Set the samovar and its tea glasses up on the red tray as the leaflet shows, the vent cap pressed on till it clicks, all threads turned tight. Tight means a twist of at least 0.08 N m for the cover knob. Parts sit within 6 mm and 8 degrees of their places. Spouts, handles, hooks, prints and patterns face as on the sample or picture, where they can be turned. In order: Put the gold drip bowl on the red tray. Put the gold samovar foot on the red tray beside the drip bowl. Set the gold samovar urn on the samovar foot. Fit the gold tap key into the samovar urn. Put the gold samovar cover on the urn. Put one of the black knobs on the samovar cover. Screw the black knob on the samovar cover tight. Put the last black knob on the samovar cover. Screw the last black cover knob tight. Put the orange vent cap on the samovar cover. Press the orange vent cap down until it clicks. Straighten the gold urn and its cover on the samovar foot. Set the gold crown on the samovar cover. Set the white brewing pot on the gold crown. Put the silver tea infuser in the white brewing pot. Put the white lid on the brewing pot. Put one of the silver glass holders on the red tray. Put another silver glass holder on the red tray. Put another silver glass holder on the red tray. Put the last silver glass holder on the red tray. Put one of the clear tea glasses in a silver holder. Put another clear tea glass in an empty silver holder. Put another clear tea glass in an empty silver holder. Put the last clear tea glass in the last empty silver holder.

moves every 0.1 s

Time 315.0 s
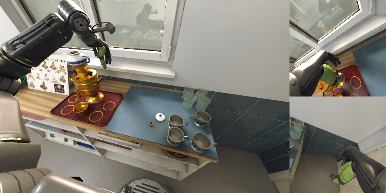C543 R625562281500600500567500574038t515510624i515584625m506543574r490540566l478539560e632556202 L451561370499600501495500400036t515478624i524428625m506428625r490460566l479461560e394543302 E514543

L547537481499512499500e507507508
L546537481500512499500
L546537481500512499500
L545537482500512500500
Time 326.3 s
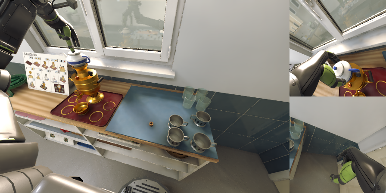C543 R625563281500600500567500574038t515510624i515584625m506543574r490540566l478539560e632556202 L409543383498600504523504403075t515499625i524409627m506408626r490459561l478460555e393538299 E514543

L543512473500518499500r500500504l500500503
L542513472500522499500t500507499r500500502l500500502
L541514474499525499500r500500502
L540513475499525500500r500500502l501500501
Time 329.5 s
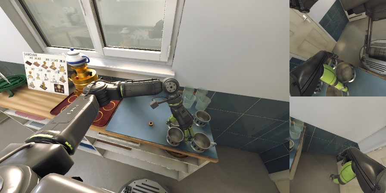C543 R625563281500600500567500574038t515510624i515584625m506543574r490540566l478539560e631556203 L537613307499600500437499577096t515510624i524397625m506396625r490460566l478461559e450570324 E514543

hold
hold
hold
hold
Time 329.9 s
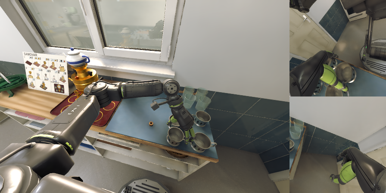C543 R625562281500600500567500574038t515510624i515584625m506543574r490540566l478539560e631556203 L538613307500600500437500577096t515510624i524397625m506396625r490460566l478461559e451571324 E514543

hold
hold
L498499499
hold
hold
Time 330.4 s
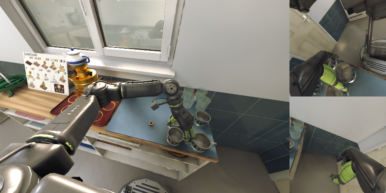C543 R625562281500600500567500574038t515510624i515584625m506543574r490540566l478539560e631556203 L537613307500600500436500577096t515510624i524397625m506396625r490460566l478461559e451571324 E514543

L499499500
hold
L498502500t500494501i500507501m500505500
L496508501500501500500e500500500
L496513501t500495500m500505500
L498515501t500497500i500503500m500505500
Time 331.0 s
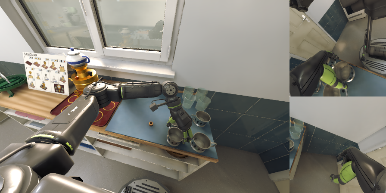C543 R625563281500600500567500574038t515510624i515584625m506543574r490540566l478539560e631556203 L537617308500600500437500578086t516503625i524404626m506401625r490460566l478461559e450572323 E514543

L499514500t499497500i500503500m500505500
L499510499t499496500m500505500
L499506499i500503500m500505500
L499502499t500497500m500505500
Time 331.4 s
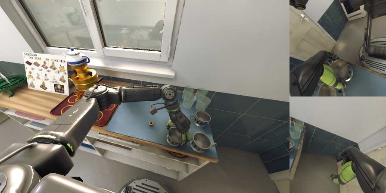C543 R625563281500600500567500574038t515510624i515584625m506543574r490540566l478539560e631556203 L537622308500600500437500578077t515499625i524407626m506408625r490460566l478461559e450575323 E514543

Lt500497500i500503500m500505500
Lt500497500i500503500m500505500
Lt500497500m501500500
Lt500502500i500503500m500499500
hold
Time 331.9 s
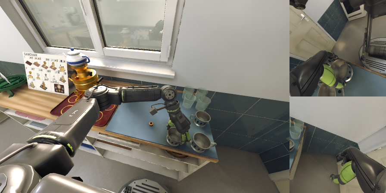C543 R625563281500600500567500574038t515510624i515584625m506543574r490540566l478539560e631556203 L537622308500600500437500578072t515498625i524411626m507410625r490460566l478461559e450575323 E514543

Lt500494500i499501500m500504500
Lt501480500i499507500m500510499r500500497l501500498
Lt502468497i499513499m500515497
Lt502469496i499516499m500516497r500500497l501499497
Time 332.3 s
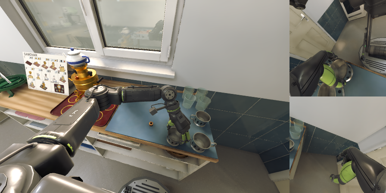C543 R625563281500600500567500574038t515510624i515584625m506543574r490540566l478539560e631556203 L537622308500600500437500578067t515494625i524412626m506412625r490460564l479461558e450575323 E514543

Lt501469496i499518499m500519497r500500497
Lr500500497l501500498
L495495500r500500497l500500498
L489490501r500500497l500500498
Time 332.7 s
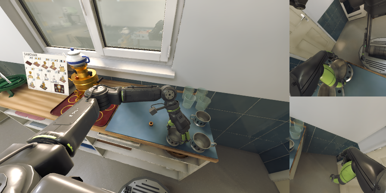C543 R625563281500600500567500574038t515510624i515584625m506543574r490540566l478539560e631556203 L536622308500600500437500578066t515493624i524413625m507412625r490460561l479460555e449575323 E514543

L476486503501496500500
L460485506500491500500i498517499r500499497l500499498
L450486508500486500500e442492495
L448488508500480500500e436491489
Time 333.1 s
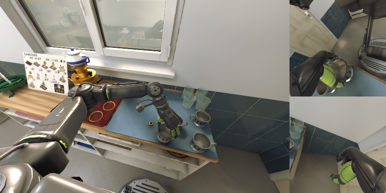C543 R625563281500600500567500574038t515510624i515584625m506543574r490540566l478539560e631556202 L521616310500600501428499569066t515493624i524413625m507412625r490459557l479459552e432572322 E514543

L450488508500476500500r499499499l500499499e438488484
L452489508499476500500
L454489508500476500500
L454490507500475500500r500498499l500500499
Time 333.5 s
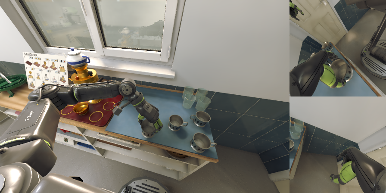C543 R625563281500600500567500574038t515510624i515584625m506543574r490540566l478539560e632556202 L501612314500600501408500539066t515493624i524413625m507412625r490459557l478458552e406568312 E514543

L454490507500475501500
L454490508499476501500
L454489508500476500500
L454489508500475500500
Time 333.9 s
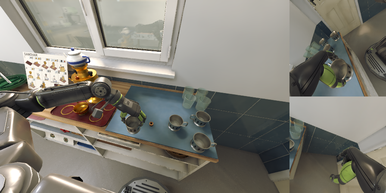C543 R625563281500600500567500574038t515510624i515584625m506543574r490540566l478539560e632556202 L482608317500600501400500503066t515493624i524413625m507412625r490457556l478459551e387564296 E514543

L454489507500475500500
L454490508500475500500
L454490508500476501500
L455490508499476501500
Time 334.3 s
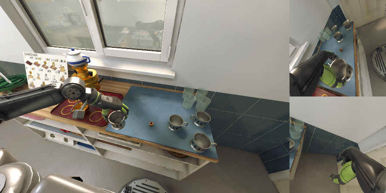C543 R625563281500600500567500574038t515510624i515584625m506543574r490540566l478539560e632556202 L462604320500600501406500466066t515493624i524413625m507412625r490457556l478459551e374558275 E514543

L455490508499475500500
L455490508500475500500
L454489508500476501500e491495460
L454489508500476501500
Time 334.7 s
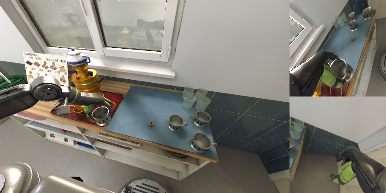C543 R625563281500600500567500574038t515510624i515584625m506543574r490540566l478539560e632556203 L442600323500600500424500435066t515493624i524413625m507412625r490457556l478459551e369555256 E514543

L455490509500475500500
L455491509500475500500
L455491510500475501500
L455492511500476501500e500500481
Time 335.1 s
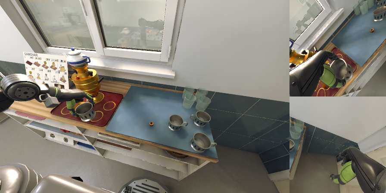C543 R625563281500600500567500574038t515510624i515584625m506543574r490540566l478539560e632556203 L423596326500600500454500411066t515493624i524413625m507412625r490457556l478459551e369553243 E514543

L455493512500476501500
L456494514500476501500
L457496516500475501500
L457498518500475500500
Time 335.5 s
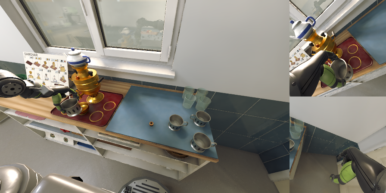C543 R625563281500600500567500574038t515510624i515584625m506543574r490540566l478539560e632556203 L403593332500600500489500401066t515493624i524413625m507412625r490457556l478459551e369552239 E514543

L458501520500476500500
L459502523500475501500
L462505525500475501500
L464508528500476501500
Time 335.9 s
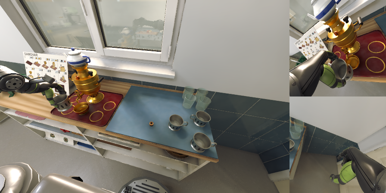C543 R625562281500600500567500574038t515510624i515584625m506543574r490540566l478539560e632556203 L385594341501600500526500403066t515493624i524413625m507412625r490457556l478459551e369551245 E514543

L464512530500476501500
L464515532500476501500
L466526530500479501500
L473539525500486501500
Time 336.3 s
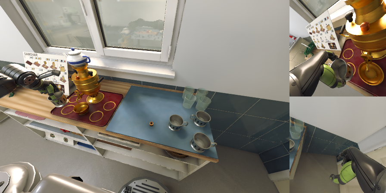C543 R625563281500600500567500574038t515510624i515584625m506543574r490540566l478539560e632556203 L369602353501600499557499418066t515493624i524413625m507412625r490457556l478459551e370554258 E514543

L482544517501492501500
L492540508
L499528502
L501513499
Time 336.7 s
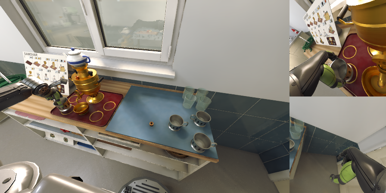C543 R625562281500600500567500574038t515510624i515584625m506543574r490540566l478539560e632556202 L364618358500600500563500423066t515493624i524413625m507412625r490457556l478459551e371556263 E514543

hold
hold
hold
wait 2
L502499501
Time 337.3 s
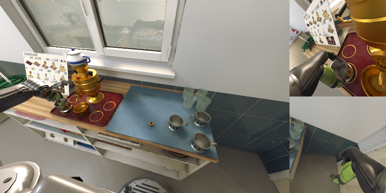C543 R625563281500600500567500574038t515510624i515584625m506543574r490540566l478539560e632556202 L364619358500600500563500422066t515493624i524413625m507412625r490457556l478459551e371556263 E514543

hold
hold
hold
L502501501500499501500
L503504503500499502500
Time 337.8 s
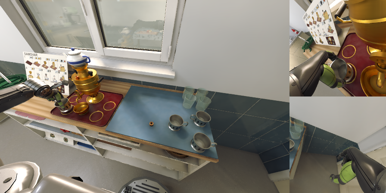C543 R625563281500600500567500574038t515510624i515584625m506543574r490540566l478539560e632556203 L365619358499600500563501423066t515493624i524413625m507412625r490457556l478459551e371556264 E514543

L503507502
L502507501500500502500
L501506500
L501504500
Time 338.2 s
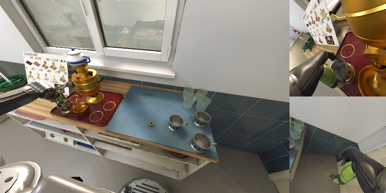C543 R625563281500600500567500574038t515510624i515584625m506543574r490540566l478539560e632556202 L365623359497600500564502423066t515493624i524413625m507412625r490457556l478459551e371557265 E514543

L500501500
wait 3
Lt501484499i500508500m499510499
Lt501500500i500501500m500501500
Lt500502500i500498500m500498500
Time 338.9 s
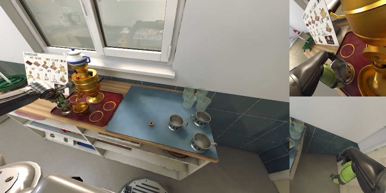C543 R625563281500600500567500574038t515510624i515584625m506543574r490540566l478539560e632556202 L365623359497600500564502423068t515495624i524412625m506412625r490457556l478459551e371557266 E514543

L500497500t500503500i500496500m500496500
L500493500t499509500i500489500m500490500r500501502l500501501
L500486500t500513500i499486500m500485500r500503503l501503503
L502475500t500512499i499492500m500489500r500501505l501502505
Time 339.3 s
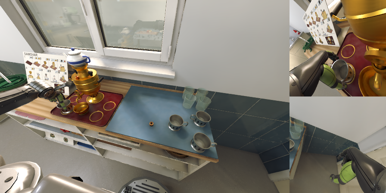C543 R625563281500600500567500574038t515510624i515584625m506543574r490540566l478539560e632556202 L365621359497600501564502423090t515505624i524400625m506401626r490458558l478460552e371557265 E514543

L505464498500501500500t500505499i500496499r500501504
L515456492499503500500t500501500i500499500
L526453485499505501500r500500502l500500502
L538460477498509502500r500500502e496497485
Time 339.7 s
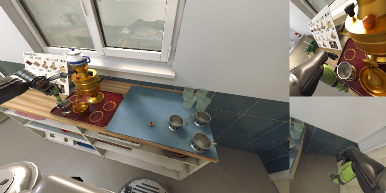C543 R625563281500600500567500574038t515510624i515584625m506543574r490540566l478539560e632556202 L370606356497600500561502421096t515510624i524396625m506396626r490459562l478461556e370554261 E514543

L548471472497512502500r500500502l500500502e497499485
L553479470497513503500r500500502e498500489
L555484471497513503500r500500502l501500502
L558488475497514503500r500500502
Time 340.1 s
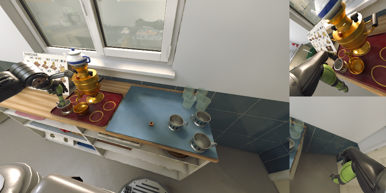C543 R625563281500600500567500574038t515510624i515584625m506543574r490540566l478539560e632556203 L392593343491600498545502411096t515510624i524396625m506396626r490459565l478461558e369554256 E514543

L560491479498514503500
L563495482498514503500
L564498485497514503500
L564501489498514503500
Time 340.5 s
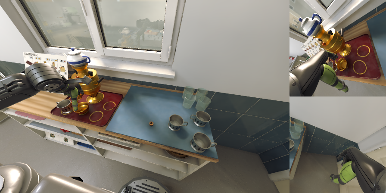C543 R625562281500600500567500574038t515510624i515584625m506543574r490540566l478539560e632556203 L418590335485599498526502403096t515510624i524396625m506396626r490459566l479461559e371555267 E514543

L564503492498514503500r500501500
Re501500500 L564505494498514504500e529507559
L563506496499514504500
L564507497500514504500
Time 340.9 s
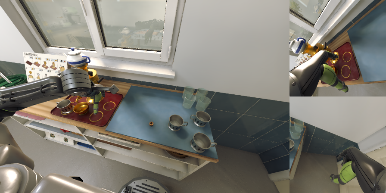C543 R625563281500600500567500574038t515510624i515584625m506543574r490540566l478539560e632556203 L445592333479598500505501400096t515510624i524396625m506396626r490460566l479461559e383559291 E514543

L564508496499514503500e548502553
L563507496500514503500e552488547
L563507495500514503500e555475540
Re500501500 L563507495500514503500e557471533
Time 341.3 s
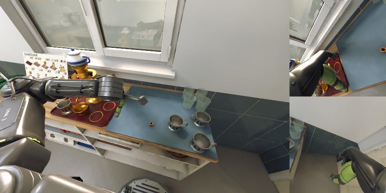C543 R625564281500600500567500574038t515510624i515584625m506543574r490540566l478539560e632556202 L472597332474596504484500401096t515510624i524396625m506396626r490460566l479461559e405556312 E514543

L562506496501514503500e560479527
L562508495501514504500e562494523
L562506496501514503500e562499517
L562507496501514503500e559501512
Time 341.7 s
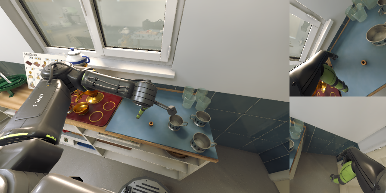C543 R625563281500600500567500574038t515510624i515584625m506543574r490540566l478539560e631556203 L499599331469595511465500407096t515510624i524396625m506396626r490460566l479461559e431550323 E514543

L561508495502514503500e559502506
L561507495502514502500e557501501
L561508495502513502500
L558511495502510501500
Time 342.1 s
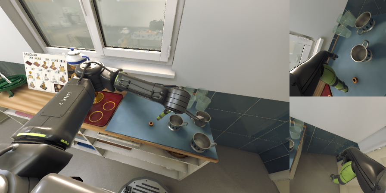C543 R625563281500600500567500574038t515510624i515584625m506543574r490540566l478539560e631556203 L526602330468593520447499415096t515510624i524396625m506396626r490460566l479461559e455550324 E514543

L553517496501507501500
L535524498501504500500
L515529499
L503520500
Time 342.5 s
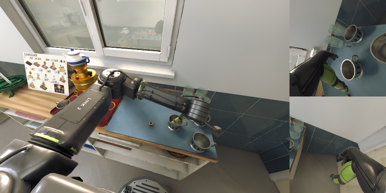C543 R625563281500600500567500574038t515510624i515584625m506543574r490540566l478539560e631556203 L542612329467592523441499419096t515510624i524396625m506396626r490460566l479461559e470556322 E514543

L499507499
hold
hold
hold
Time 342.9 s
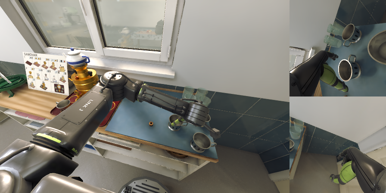C543 R625563281500600500567500574038t515510624i515584625m506543574r490540566l478539560e631556203 L542614329468592523441500419096t515510624i524396625m506396626r490460566l479461559e470558321 E514543

hold
L498498500
L497498500
hold
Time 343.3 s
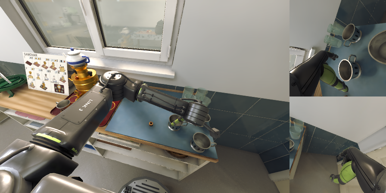C543 R625563281500600500567500574038t515510624i515584625m506543574r490540566l478539560e631556203 L542614329468592523441500419096t515510624i524396625m506396626r490460566l479461559e470558322 E514543

hold
hold
L500505498t500493501i500505501m500504500e503500499
L500511496e503503499
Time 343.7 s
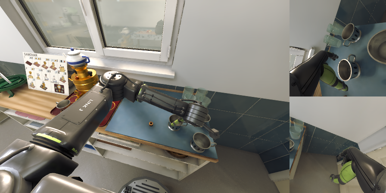C543 R625563281500600500567500574038t515510624i515584625m506543574r490540566l478539560e631556203 L542616329468592523441500419092t515506624i524400626m506398626r490460566l479461559e470558322 E514543

L500514497t500494500i500504500m500504500
L499515498t500496500i500503500m500504500
L499512499t500496500i500503500m500504500
L499508500t500495500i500503500m500504500
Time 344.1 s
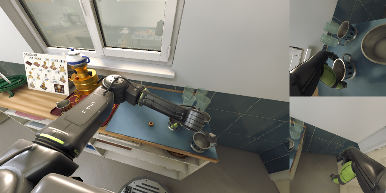C543 R625563281500600500567500574038t515510624i515584625m506543574r490540566l478539560e631556203 L542621328468592523441500419082t515500625i524404626m506403626r490460566l479461559e471561321 E514543

L499503500i500503500m500505500
Lt500496500i500503500
Lt500496500i500503500m500505500
Lt500496500m500505500
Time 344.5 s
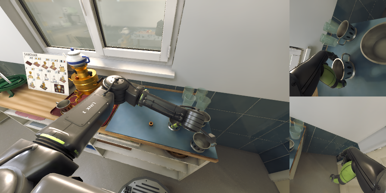C543 R625563281500600500567500574038t515510624i515584625m506543574r490540566l478539560e631556203 L542622328468592523441500419072t515495624i523408626m506409626r490460566l479461559e471562321 E514543

Lt500496500i500503500m500505500
Lt500501500m500499500
Li500503500
hold
Lt500495500i500500499m500502500
Lt501481499i500505500m500509499r500499498l500500498
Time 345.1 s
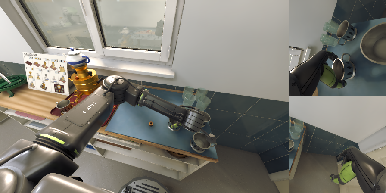C543 R625563281500600500567500574038t515510624i515584625m506543574r490540566l478539560e631556203 L542622328468592523441500419072t515496624i524410626m506409626r490460566l479461559e471562321 E514543

Lt501470497i499512500m500514498r500500497
Lt501469496i499516500m500516498r500500497l501500497
L497498500t501468495i499519499m500520497r500500497
L491493502500500499500r500500497l501499497
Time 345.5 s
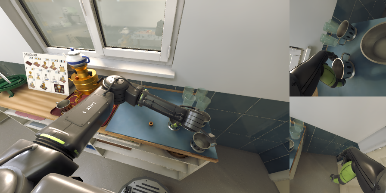C543 R625563281500600500567500574038t515510624i515584625m506543574r490540566l478539560e631556203 L542622328468592523441500419066t515491624i524411625m506410625r490460562l479461556e471562321 E514543

L483486506r500500497
L468483512r500500497l500500498
L454484517r500499497l500500498e454486510
L446485520e445484507
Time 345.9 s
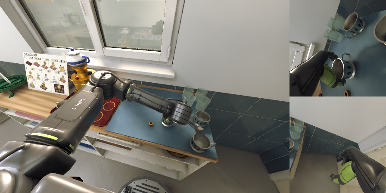C543 R625563281500600500567500574038t515510624i515584625m506543574r490540566l478539560e631556203 L529616333469592523441500419066t515491624i524411625m506410625r490460559l479460553e457558324 E514543

L443484522e442486502
L442485522t502468494r499499498l500499499e439489497
L441487522e437490491
Re500499498 L441488523e437492486
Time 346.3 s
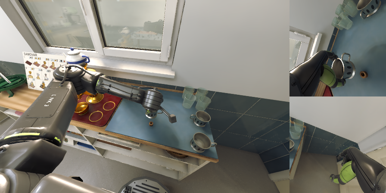C543 R625562281500600500567500574038t515510624i515584625m506543574r490540566l478539560e631556203 L505610342469592523441501419066t515491624i524411625m506410625r490459557l479459552e430552323 E514543

L440493522t503468495i498518499r500498499l500499499e438497480
L440495523e440498475
L440501522e444502471
L441501522e449503468
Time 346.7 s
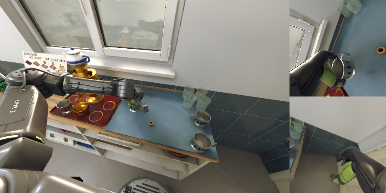C543 R625562281500600500567500574038t515510624i515584625m506543574r490540566l478539560e632556203 L480608352469592523441500419066t516491624i524411625m506411625r490457556l478458551e405551312 E514543

L440506522e454507466
L441509523e461507466
L442510523e468505468
L443510521
